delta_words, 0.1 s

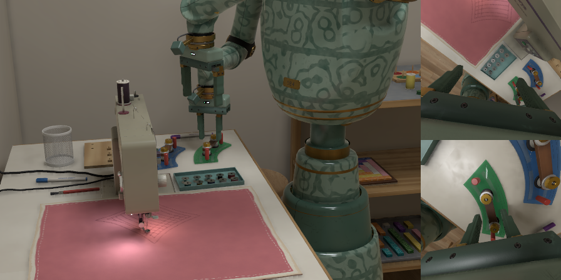R -14 642 1889, 0 100 1, -95 0 31, 40. L -28 444 1605, 0 100 0, -63 0 78, 110. Base. Camera 696, -1 33 94, 100 2 0

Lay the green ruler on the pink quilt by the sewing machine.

R right 1 down 14 tipaway 0 L right 0 B500500500
